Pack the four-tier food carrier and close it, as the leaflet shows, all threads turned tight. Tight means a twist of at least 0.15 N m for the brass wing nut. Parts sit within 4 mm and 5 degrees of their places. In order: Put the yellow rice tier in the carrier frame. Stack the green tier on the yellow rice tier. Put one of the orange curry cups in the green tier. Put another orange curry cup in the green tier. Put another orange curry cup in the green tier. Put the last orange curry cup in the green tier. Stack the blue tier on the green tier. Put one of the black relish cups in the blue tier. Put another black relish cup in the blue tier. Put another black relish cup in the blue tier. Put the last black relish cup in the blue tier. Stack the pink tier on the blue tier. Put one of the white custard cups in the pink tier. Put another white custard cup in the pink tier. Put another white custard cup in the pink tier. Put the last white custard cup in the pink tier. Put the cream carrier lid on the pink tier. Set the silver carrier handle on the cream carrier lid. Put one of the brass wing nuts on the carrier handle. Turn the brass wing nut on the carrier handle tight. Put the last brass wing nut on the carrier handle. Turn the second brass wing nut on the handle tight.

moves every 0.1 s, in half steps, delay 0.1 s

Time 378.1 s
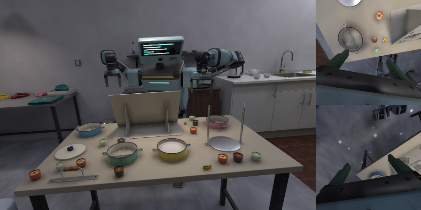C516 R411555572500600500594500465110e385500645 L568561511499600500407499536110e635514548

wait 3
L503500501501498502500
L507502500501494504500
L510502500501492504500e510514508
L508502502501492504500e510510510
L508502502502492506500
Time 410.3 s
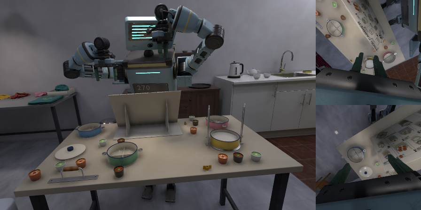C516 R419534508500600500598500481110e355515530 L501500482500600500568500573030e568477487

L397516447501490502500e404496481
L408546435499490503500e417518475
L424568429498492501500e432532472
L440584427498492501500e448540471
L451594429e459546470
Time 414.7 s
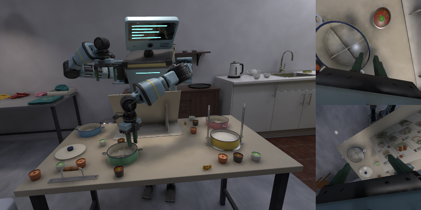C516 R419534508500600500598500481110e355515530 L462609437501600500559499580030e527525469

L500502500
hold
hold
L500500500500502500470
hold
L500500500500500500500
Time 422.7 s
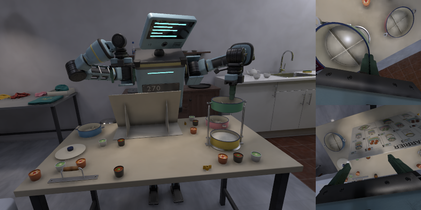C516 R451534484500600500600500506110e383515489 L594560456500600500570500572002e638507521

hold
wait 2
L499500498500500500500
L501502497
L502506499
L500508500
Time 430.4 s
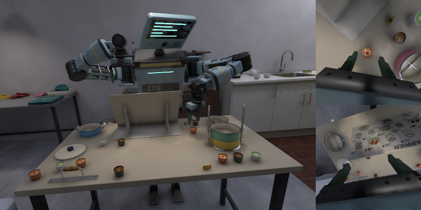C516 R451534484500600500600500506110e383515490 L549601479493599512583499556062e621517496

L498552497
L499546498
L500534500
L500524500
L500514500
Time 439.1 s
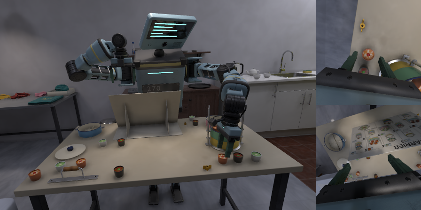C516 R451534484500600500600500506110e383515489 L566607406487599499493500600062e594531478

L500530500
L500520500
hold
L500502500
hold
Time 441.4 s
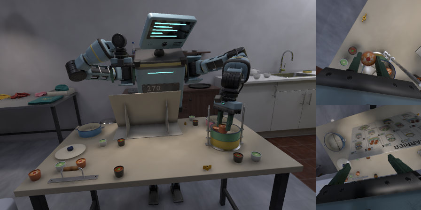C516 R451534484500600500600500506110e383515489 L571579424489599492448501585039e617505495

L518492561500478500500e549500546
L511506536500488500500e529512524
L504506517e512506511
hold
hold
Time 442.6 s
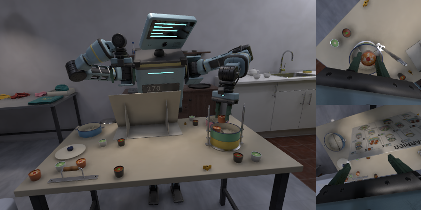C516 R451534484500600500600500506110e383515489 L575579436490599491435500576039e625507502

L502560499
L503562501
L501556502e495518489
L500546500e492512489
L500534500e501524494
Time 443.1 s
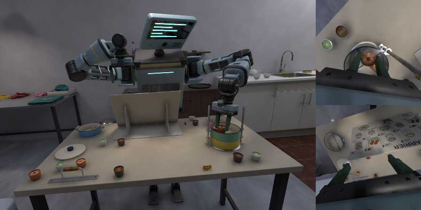C516 R451534484500600500600500506110e383515489 L575594436490599491435500576039e624513499

L500524500e502524496
L500516500e506522501
L499504498
L501506502500498500500
L500500500
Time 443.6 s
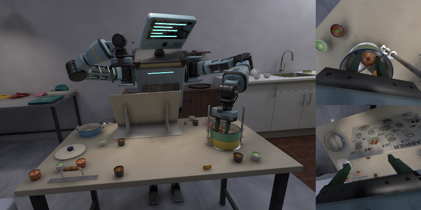C516 R451534484500600500600500506110e383515489 L575599436490599491435501576039e624517499

hold
L500500500500500500510
hold
hold
hold
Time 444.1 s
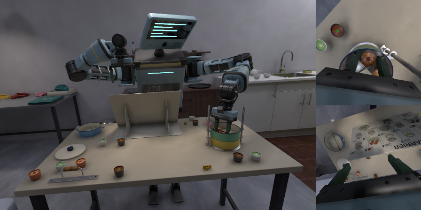C516 R451534484500600500600500506110e383515489 L575599436490599491435501576049e625517499

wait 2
R493504490500504500460e494494509 L500488500
R485508474500512500460e479490522 L500472500
R474516455503522501460e473484531 L500446500
R463528436503534501500e471482535 L500426500
R454540420502548499500e471490535 L501414497
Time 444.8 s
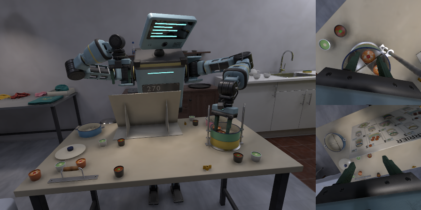C516 R447537477500600502600500494066e378512495 L575591436490599491435501576049e625512501

R447552410503562498500e479510522 L503412498
R445560407503570498500e489524508 L514406493
R448566407504574499500e494530499 L529406489502500499500
R450568411503580498500e498528497 L537396487
R451572412502582496500e501524494 L539398483
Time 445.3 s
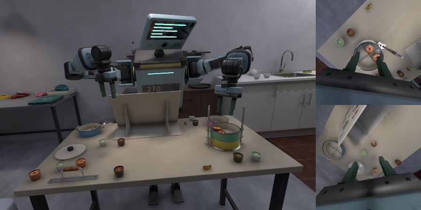C516 R433552452503600505577501437062e375518498 L580565434490599491435501576049e626503505

R452578414502582496500 L537412484
R455580414502582496500 L531422486
R456584416499580496500 L523446491499500498500
R457584418498578497500 L515466494
R460586421498574497500 L508486497
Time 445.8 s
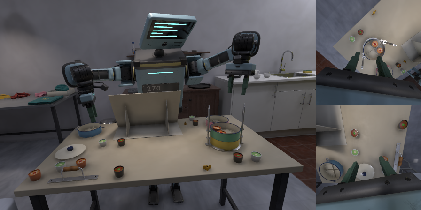C516 R420574428511599502511501401062e377526494 L588544431490599491435501576049e625498507

R461588423499566496500 L502496499
R466582431498554497500
R474568445498542497500
R482548464497528499500
R491532477497516499500
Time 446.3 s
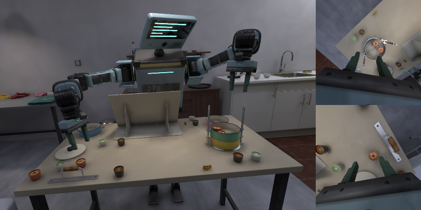C516 R410595411514599496461502408062e384534487 L588543431491599491435501576049e625498506

R496516488
R499504496500502500500
R502500499
hold
hold
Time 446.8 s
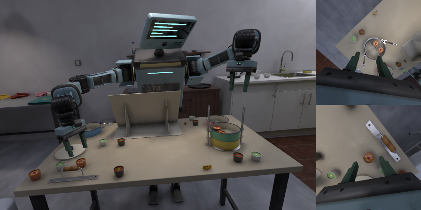C516 R409598408513599495456501410062e386535486 L588543431491599491435501576049e625498506

hold
hold
R499510503
R499522503
R498540504
R498552504
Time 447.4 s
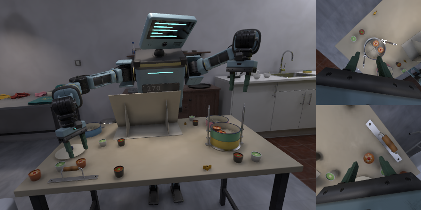C516 R409601409513599495456501410062e386537486 L588543431491599491435501576049e625498506

R498552501
R500542500
R500530500
R498520501
R500510500
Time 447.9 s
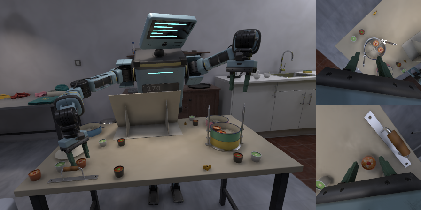C516 R409613409513599495456501410062e387542486 L588543431491599491435501576049e625498506

hold
R500500500
hold
R500500500500500500475
hold
hold
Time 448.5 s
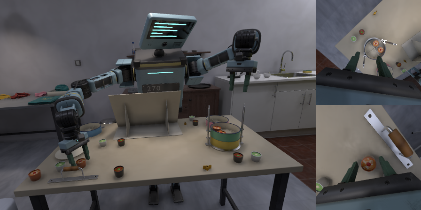C516 R409613409513599495456501410052e387542486 L588543431491599491435501576049e625498506

hold
hold
hold
R500486500500500500496
R500468500
R499438498
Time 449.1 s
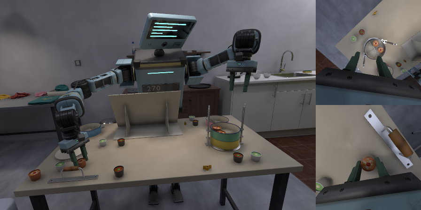C516 R409611409513599495456501410039e386541486 L588543431491599491435501576049e625498506

R500414500
R498396501
R500388500
R500382500
R501382502e500446500
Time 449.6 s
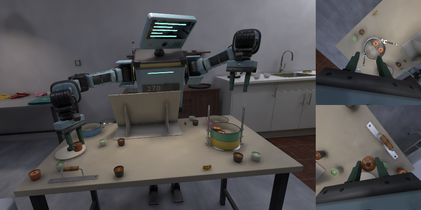C516 R409585409513599494456501410039e384529487 L588543431491599491435501576049e625498506

R501392502 Le499496503
R500406500
R500432500
R500462500
R500482500
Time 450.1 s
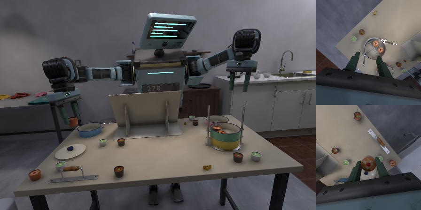C516 R409561409513599495456501410039e386519486 L588543431491599491435501576049e625497507

hold
hold
hold
B499502505
B497506518
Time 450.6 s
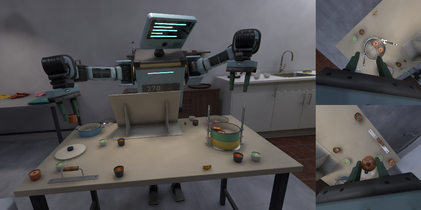C516 R410559409513599495457501410039e386519486 L589543431491599491434501575049e625497507

B493513536
B489518551
B488521559
B488521559
B489519552
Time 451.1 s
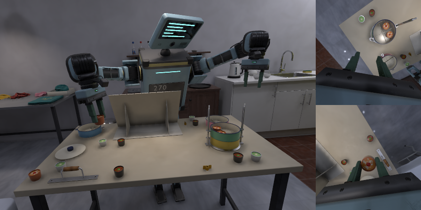C516 R450559401514599497474501403039e412519472 L622543456492599489421501562049e643497538

R496502498 B492514540
R496500498499500498500 B496508522
B498504511
R495504496 B498507517
B497514534
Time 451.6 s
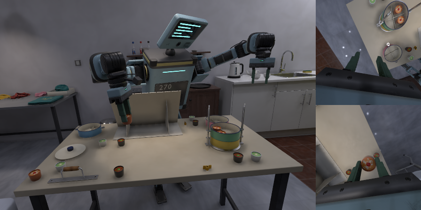C516 R471560399515599498484501401039e427519467 L636543472494599488416501554049e650497555

B495520550
B494524559
B494525559
B494522552
B496516538
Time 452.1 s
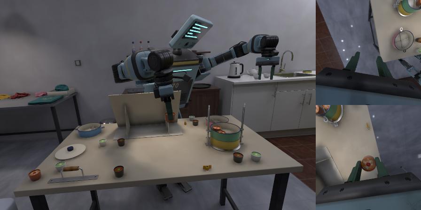C516 R519559402514599501505501400039e461519459 L667543507496599487406501535049e662497591

B498508520
hold
hold
hold
hold
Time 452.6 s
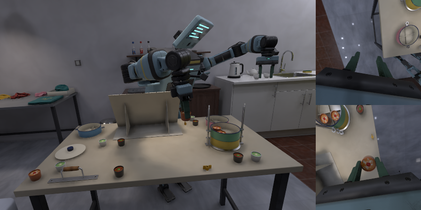C516 R526560403515599502508501400039e467519458 L669543513497599487405501532049e663497597

hold
hold
hold
R500500500
R511502505500502500500
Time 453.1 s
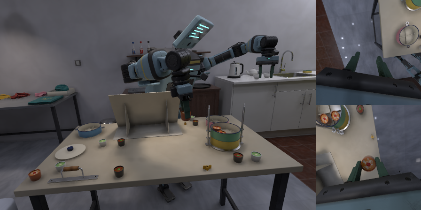C516 R526559403515599502508501400039e467519458 L670543513497599487405501532049e663497597

R524506513500506500500
R545514522500512500500
R564518533500518500500
R582522541500526500500
R594526547500532500500
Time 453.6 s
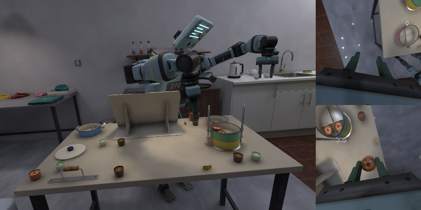C516 R541563411515599500494501400039e472521457 L670543513497599487405501532049e663497597

R596528550500536500500
R596528550498538501500
R598526549499540498500
R598528549499540498500e570500503
R596528550500538500500
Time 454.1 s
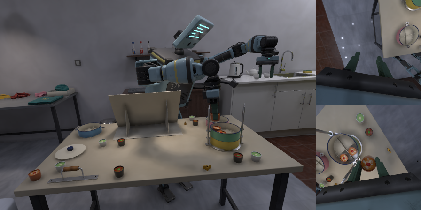C516 R567571425513599495459501409039e489522457 L670543513497599487405501532049e663497597

R595526549500534500500
R584524544500528500500
R571520536500522500500
R550512526499514498500
R530508515499508498500
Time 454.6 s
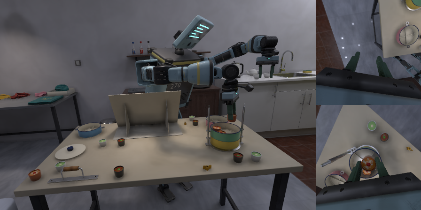C516 R589577436511599492438501422039e508524461 L670543513497599487405501532049e663498597

R512504506
hold
hold
hold
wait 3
R501510502
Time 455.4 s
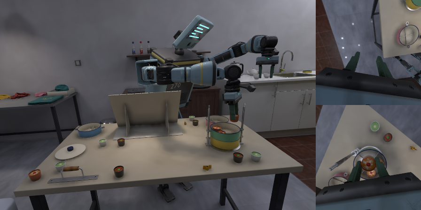C516 R590578437512599492437501422039e509524461 L670543513497599487405501532049e663498597

R501524502
R501546502501500502500
R501560502
R501564502
R500558500
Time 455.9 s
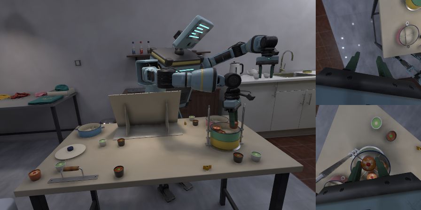C516 R590590437511599492437501422039e510531461 L670543513497599487405501532049e663498597

R500546500
R500536500
R500526500
R500516500
hold
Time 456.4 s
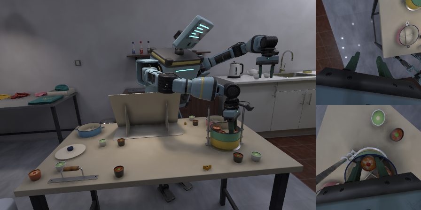C516 R590600437511599492437501422039e511536462 L670543513497599487405501532049e663498597

R500502500
R500500500
hold
R500500500500500500511
hold
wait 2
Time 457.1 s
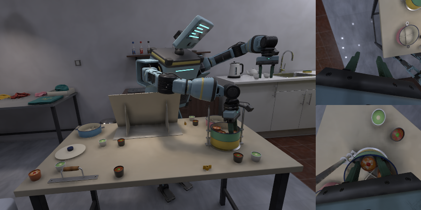C516 R590600437511599492437501422050e511536462 L670543513497599487405501532049e663498597

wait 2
R500486500
R500468500
R500440500
R501418502
R500418500
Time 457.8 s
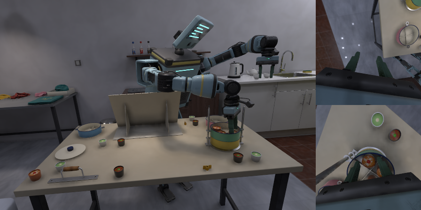C516 R591590437511599492437501422050e510530461 L670543513497599487405501532049e663498597

R495434496
R483456475
R469476451
R443490432
R420496427
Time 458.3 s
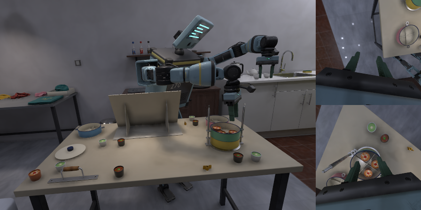C516 R586577430511599492437501422050e505525460 L670543513497599487405501532049e663498597

R402502436
R392506456
R386508479e388498490
R385508499
R394508520
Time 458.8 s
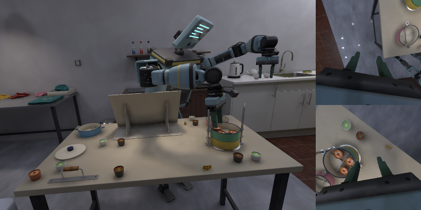C516 R557578418511599492437501422050e478525456 L670543513497599487405501532049e663498597

R410508531
R437506529
R463502521
R485502510
hold
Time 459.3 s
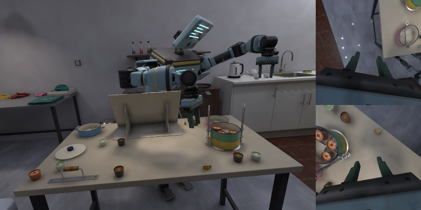C516 R538579424511599492437501422050e461526459 L670543513497599487405501532049e663498597

hold
hold
hold
B499496497
B496489493
B493482489
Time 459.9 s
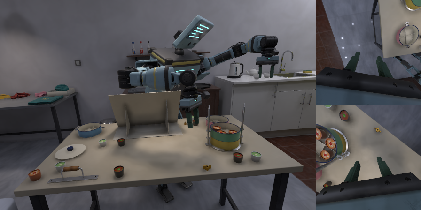C516 R537579424511599492436500423050e458526459 L669543512496599487406501533049e661498595

B491476485
B489471482
B488469480
B487468480
B488469481
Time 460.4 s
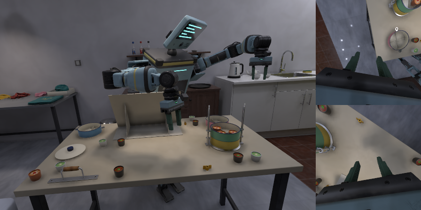C516 R510579420510599491432501427050e433526460 L648543500496599487408501539049e645498582

B489472483
B491477485
B493483489
B496490493
B499496497
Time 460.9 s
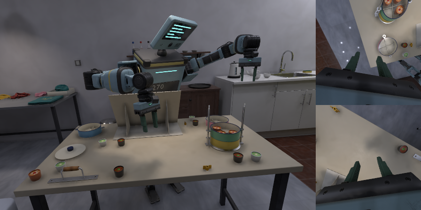C516 R487579419510599491428501431050e415526463 L629543490495599488410501544049e632498574

B499495497
B498489494
B496482489
R492500498 B494475485
B493470483
